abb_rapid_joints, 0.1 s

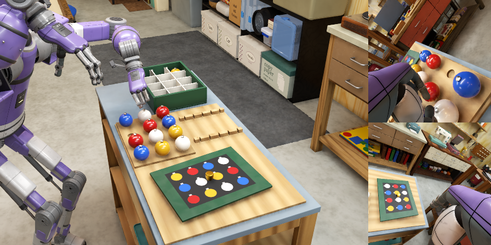R joints 136 54 -50 100 -100 113 -141, 489 -271 408, 0 0 -100, 100 0 0, 96, tips 15 -12 123, 21 106 124, 4 106 125, -13 107 122. L joints 102 65 -74 127 73 -52 -9, 472 137 88, 24 6 -97, -39 92 -4, 5, tips 17 -33 106, 18 -62 108, 6 -43 74, -10 -40 66. Torso joints 349. Base. Camera 1016 -1058 825, -26 81 -53, 96 29 -2
T_ROB_R: MoveAbsJ [136.5,54.2,-49.8,99.8,-100.0,112.9,-140.9], vmax, fine, tool0;
T_ROB_R: g_MoveTo 96.0;
T_ROB_R: Set_thumb [15.0,-12.0,123.1];
T_ROB_R: Set_index [21.1,105.6,124.2];
T_ROB_R: Set_middle [4.0,106.3,125.3];
T_ROB_R: Set_ring [-12.5,106.7,121.6];
T_ROB_L: MoveAbsJ [101.6,65.0,-73.8,126.7,73.0,-52.5,-8.6], vmax, fine, tool0;
T_ROB_L: g_MoveTo 4.6;
T_ROB_L: Set_thumb [17.1,-32.9,105.8];
T_ROB_L: Set_index [18.1,-61.8,107.7];
T_ROB_L: Set_middle [6.5,-43.2,74.2];
T_ROB_L: Set_ring [-9.8,-40.5,65.9];
Set_torso [348.8];
Set_base [0.0,0.0,0.0];

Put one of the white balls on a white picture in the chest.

T_ROB_L: MoveAbsJ [99.4,64.4,-74.7,125.1,71.3,-50.3,-9.7], vmax, fine, tool0;
T_ROB_L: g_MoveTo 4.9;
T_ROB_L: Set_thumb [17.2,-33.4,106.0];
T_ROB_L: Set_index [17.9,-61.2,107.6];
T_ROB_L: Set_middle [6.4,-43.2,73.7];
T_ROB_L: Set_ring [-9.8,-40.5,66.0];
